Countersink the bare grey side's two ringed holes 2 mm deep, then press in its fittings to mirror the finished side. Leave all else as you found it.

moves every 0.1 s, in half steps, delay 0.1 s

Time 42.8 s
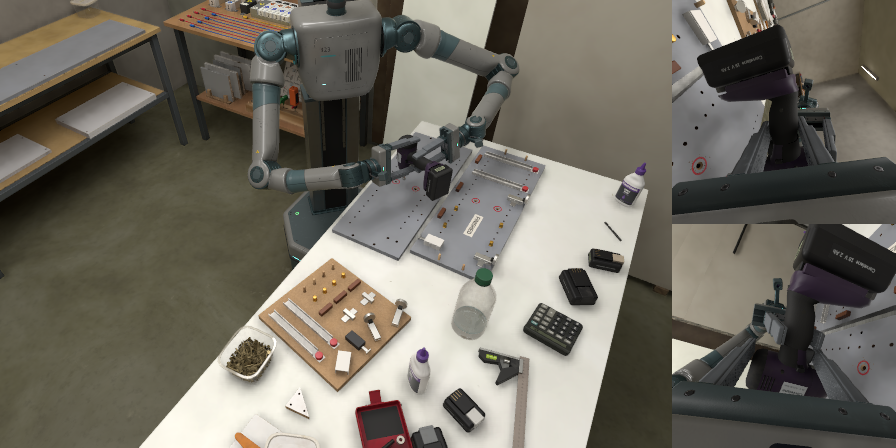C546 R564754577585508552503598480095e432771579 L560757564417516447480402501045e657733680

R483518515 L488512518
R496518507 L501514510e493520458
R501520504 L506514507e493518458
R503520503 L508514506e491520461
R501516504 L506510509e490522461
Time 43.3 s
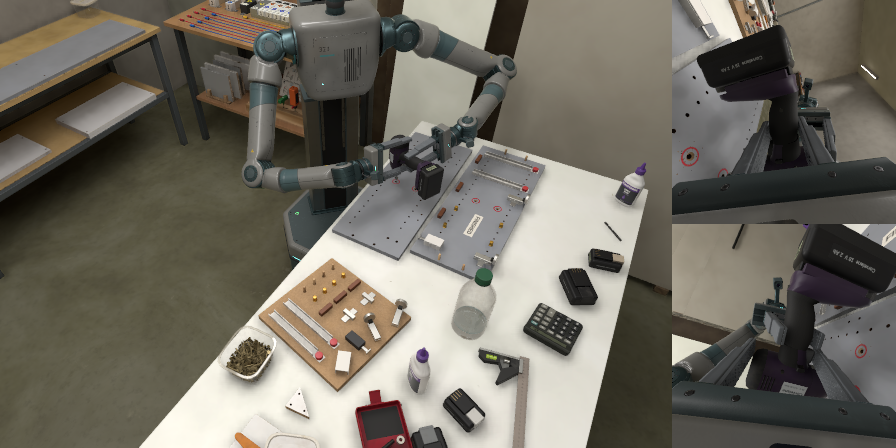C546 R559757580585508552503598480095e428772581 L556760567417516447481402501045e656735680

R500512506 L505506509e490524463
R498512507 L503506510
R500512506 L505508509
R501512504
hold
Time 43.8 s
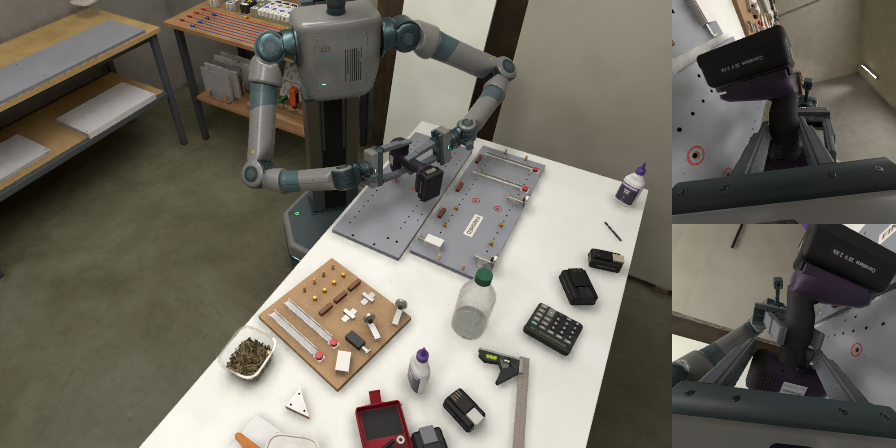C546 R559760580585508552503598479095e428773583 L556762568416516447481402501045e656736681

hold
L506502507
hold
hold
hold
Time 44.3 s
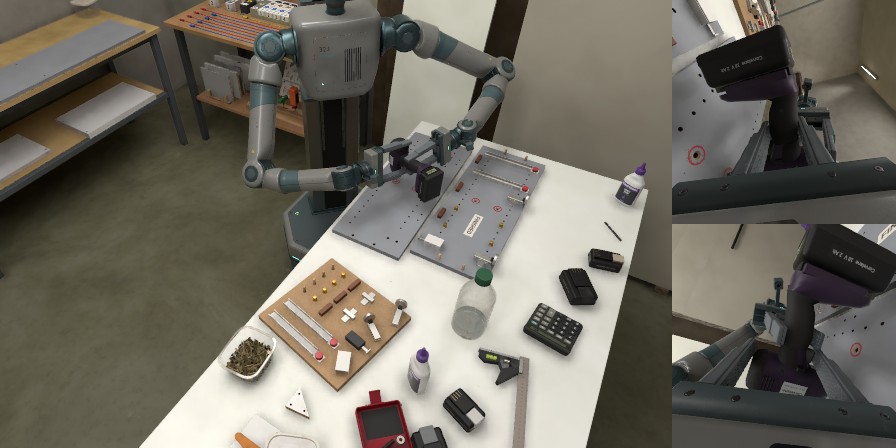C546 R559760579585508552503598480095e428773583 L556763567417515447481402501045e655736681

hold
hold
hold
hold
R501506504
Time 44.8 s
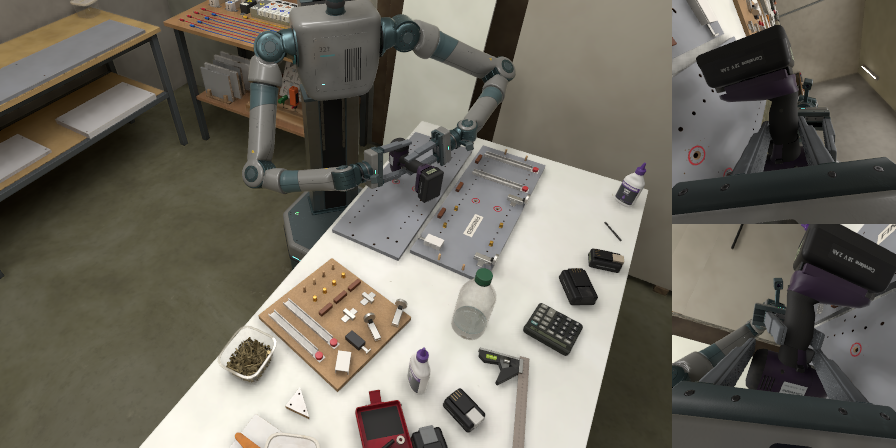C546 R559760579585508552503598480095e428774583 L556763567417516447481402501045e656736681

R502500506 L504494507
R502490506 L505484509
R502476506 L506470509
R501464504 L506460509
R501472504 L506468509
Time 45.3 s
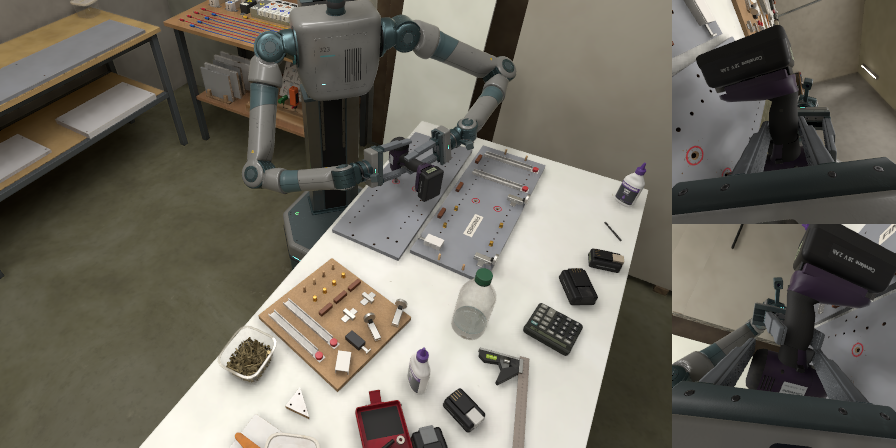C546 R559757580585508552503598480095e428772581 L556760568416516447481402501045e657734681

L506480509
hold
hold
hold
hold
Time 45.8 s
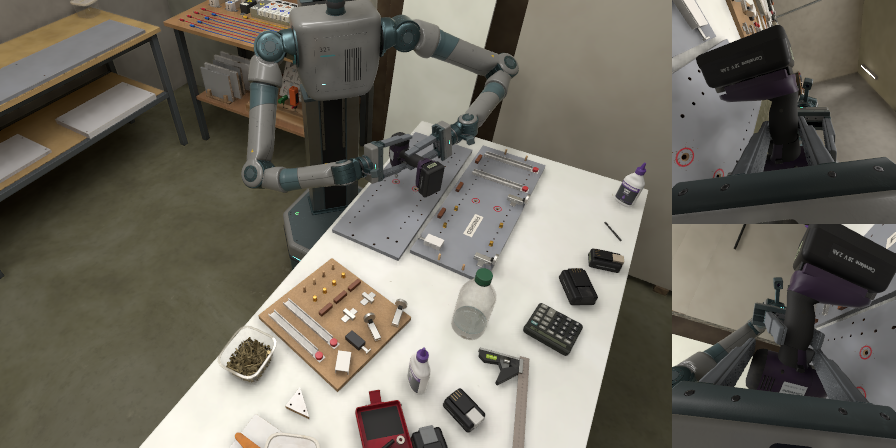C546 R559754580585508552503598480095e428772580 L556757568417516447481402501045e657732680

hold
hold
hold
hold
hold
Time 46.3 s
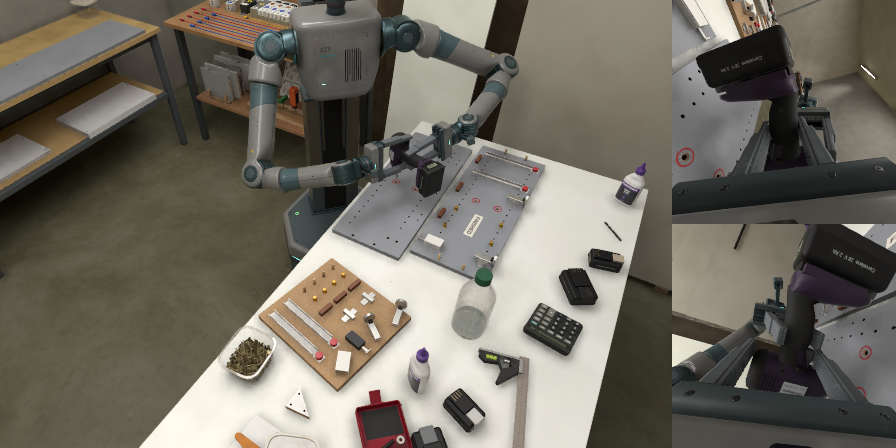C546 R559754580585508552503598480095e428772580 L556757568417516447481402501045e657732680

hold
hold
hold
R501504504499500502527
hold
